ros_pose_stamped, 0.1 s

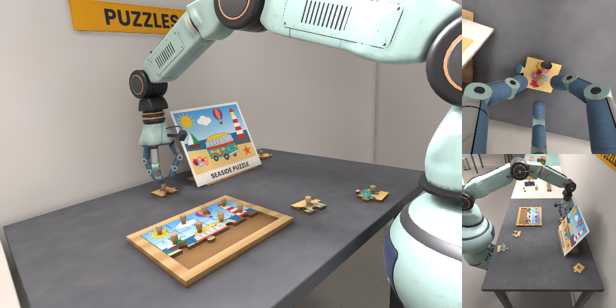R 644 -63 54, -1 0 -100, 48 88 -1, 34, tips 0 -25 146, 22 12 146, -22 13 147. Base. Camera 52 515 292, 51 -83 -23, -86 -51 -8
pose: {position: {x: 0.6445, y: -0.0627, z: 0.0538}, orientation: {x: -0.245, y: -0.969, z: 0.002, w: 0.003}}
gripper: {position: 0.0343}
thumb: {thumb_x: 0.0000, thumb_y: -0.0249, thumb_z: 0.1463}
index: {index_x: 0.0217, index_y: 0.0125, index_z: 0.1463}
middle: {middle_x: -0.0222, middle_y: 0.0127, middle_z: 0.1468}
base: {forward: 0.0000, left: 0.0000, turn_left: 0.000}

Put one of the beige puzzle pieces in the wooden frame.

pose: {position: {x: 0.6445, y: -0.0626, z: 0.0518}, orientation: {x: -0.243, y: -0.970, z: 0.002, w: 0.003}}
gripper: {position: 0.0328}
thumb: {thumb_x: 0.0000, thumb_y: -0.0229, thumb_z: 0.1463}
index: {index_x: 0.0197, index_y: 0.0114, index_z: 0.1463}
middle: {middle_x: -0.0198, middle_y: 0.0112, middle_z: 0.1468}
